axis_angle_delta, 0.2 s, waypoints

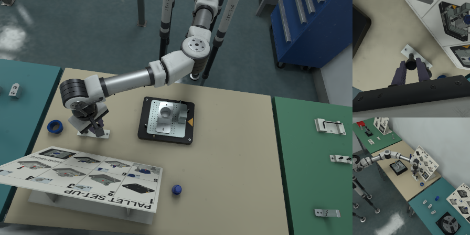R 796 -343 78, 0 1 -100, 81 -58 0, 25. Base. Camera 1048 -114 777, -42 7 -90, -8 99 11

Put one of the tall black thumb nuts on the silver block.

position: -0.5 2.9 2.8; rotation: 0.01 0.04 1.00 6.4; gripper: 0.0
base: 0.0 0.0 0.0
